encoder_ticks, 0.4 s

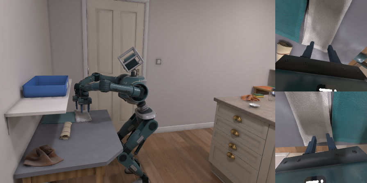R joints 98 28 -104 84 99 -79 -44, 518 -121 819, 0 3 -100, 99 15 1, 33. L joints 106 16 -111 89 107 -74 -14, 474 35 836, 0 -1 -100, -99 -15 0, 46. Torso joints 265. Base. Camera 567 1673 1426, -32 -92 -24, -95 32 4
3164,2366,860,3008,3173,1150,1547,33,3257,2232,784,3055,3261,1205,1887,46,265,0,0,2048

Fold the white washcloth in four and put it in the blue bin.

3153,2378,887,3023,3188,1147,1399,40,3278,2250,766,3148,3250,1268,2104,46,265,0,0,2048
